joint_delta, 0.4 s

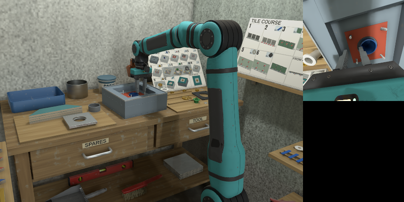R joints 1 7 99 0 74 -4, 721 -14 86, 0 0 -100, -5 100 0, 34. Camera -466 682 517, 79 -51 -34, -53 -85 3

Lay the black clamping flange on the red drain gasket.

R550487480501529455500
